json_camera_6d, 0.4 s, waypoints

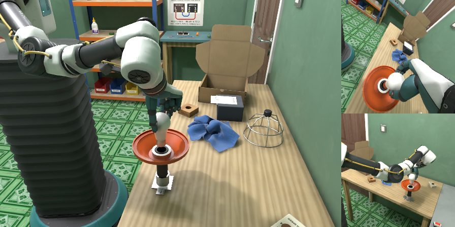R -27 20 664, 2 87 49, 39 -46 80, 48, tips 16 12 125, 24 75 125, 6 75 125, -10 42 56, -22 42 51. Base. Camera 574, -1 -87 -49
{"arm": {"position": [-0.027, 0.020, 0.664], "rotation": [-0.920, -0.174, 0.350, 0.391, -0.456, 0.800], "gripper": 0.048, "thumb": [0.016, 0.012, 0.125], "index": [0.024, 0.075, 0.125], "middle": [0.006, 0.075, 0.125], "ring": [-0.010, 0.042, 0.056], "little": [-0.022, 0.042, 0.051]}, "base": [0.000, 0.000, 0.000]}

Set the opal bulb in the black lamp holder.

{"arm": {"position": [-0.027, 0.023, 0.667], "rotation": [-0.920, -0.174, 0.350, 0.391, -0.456, 0.800], "gripper": 0.033, "thumb": [0.017, 0.031, 0.122], "index": [0.022, 0.065, 0.123], "middle": [0.006, 0.067, 0.123], "ring": [-0.010, 0.043, 0.056], "little": [-0.022, 0.042, 0.051]}, "base": [0.000, 0.000, 0.000]}
